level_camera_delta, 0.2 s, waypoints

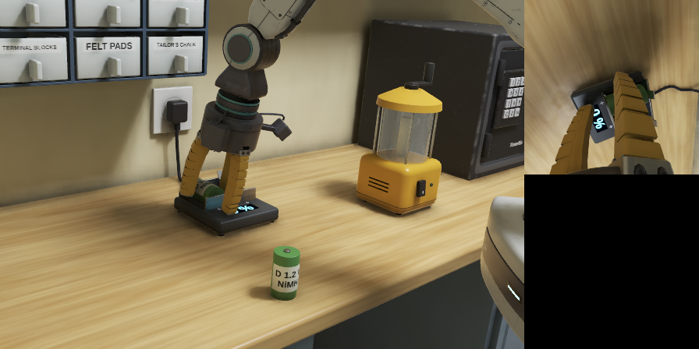R -56 330 882, -19 98 11, -61 -21 76, 60. Camera 371, 2 31 95, 100 -6 0

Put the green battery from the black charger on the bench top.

R501501501500500500460
